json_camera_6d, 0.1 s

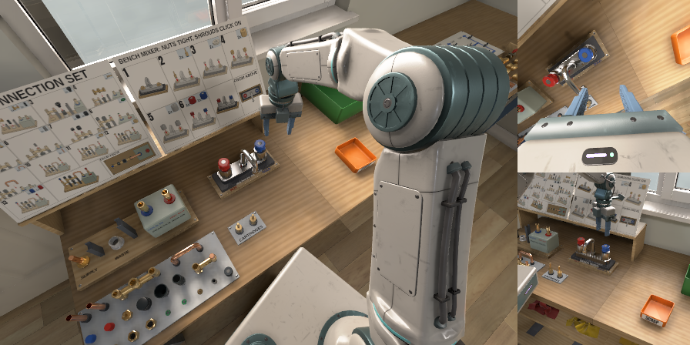R 58 -128 719, 0 53 85, 100 -8 5, 58. Base. Head 41 58. Camera 796, 0 -53 -85
{"arm": {"position": [0.058, -0.128, 0.719], "rotation": [-0.094, -0.843, 0.530, 0.996, -0.079, 0.052], "gripper": 0.058}, "base": [0.000, 0.000, 0.000], "head": [0.718, 1.012]}

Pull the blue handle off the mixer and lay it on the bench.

{"arm": {"position": [0.021, -0.143, 0.755], "rotation": [-0.223, -0.828, 0.514, 0.975, -0.189, 0.119], "gripper": 0.058}, "base": [0.000, 0.000, 0.000], "head": [0.716, 1.011]}
